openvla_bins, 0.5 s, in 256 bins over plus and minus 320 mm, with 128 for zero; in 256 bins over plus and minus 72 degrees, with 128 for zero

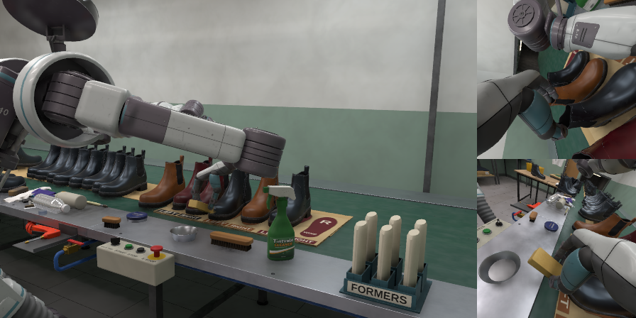R -124 165 1565, -13 99 -3, -84 -10 54, 33, tips 22 31 153, 30 84 154, 6 84 154. L -19 -3 1726, 35 67 66, -83 -10 54, 71, tips 21 -12 153, 30 -103 154, 6 -104 154. Base. Camera 1253, 1 -99 -16

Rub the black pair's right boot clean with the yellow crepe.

129 128 129 128 128 128 38 128 128 128 128 128 128 128 128 128 132 155 140 129 128 128 61 128 122 128 128 133 128 128 134 128 128 128 128
